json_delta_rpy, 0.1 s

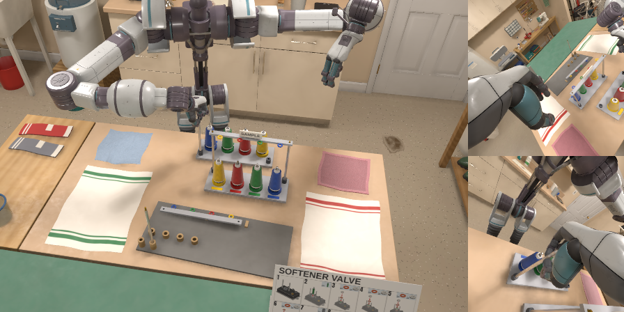R 369 -28 213, -2 18 -98, -84 53 12, 0, tips 24 46 133, 28 71 135, 9 56 78. L 524 454 505, 0 0 -100, -77 64 0, 46, tips 21 -25 153, 34 -91 155, 9 -91 154. Base. Camera 1786 -71 1372, -71 9 -69, 12 99 1

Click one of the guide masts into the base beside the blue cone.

{"right": {"position": {"x": -0.3, "y": 0.5, "z": -1.5}}}
